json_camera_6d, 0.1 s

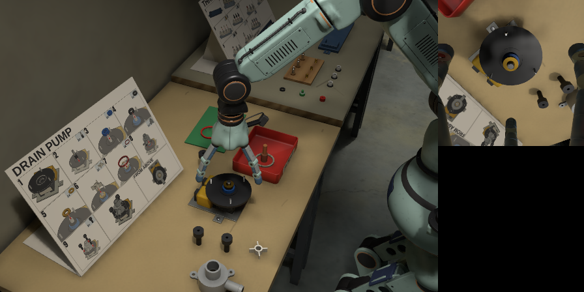R 26 51 1225, 0 75 66, -5 66 -75, 142, tips 0 -81 147, 71 41 147, -71 41 147. Base. Camera 976, 1 -76 -65
{"arm": {"position": [0.026, 0.051, 1.225], "rotation": [0.999, 0.036, -0.035, -0.050, 0.656, -0.753], "gripper": 0.142, "thumb": [0.000, -0.081, 0.147], "index": [0.071, 0.041, 0.147], "middle": [-0.071, 0.041, 0.147]}, "base": [0.000, 0.000, 0.000]}

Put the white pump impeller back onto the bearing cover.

{"arm": {"position": [0.026, 0.048, 1.221], "rotation": [0.999, 0.036, -0.035, -0.050, 0.657, -0.753], "gripper": 0.134, "thumb": [0.000, -0.071, 0.147], "index": [0.063, 0.036, 0.147], "middle": [-0.063, 0.036, 0.147]}, "base": [0.000, 0.000, 0.000]}
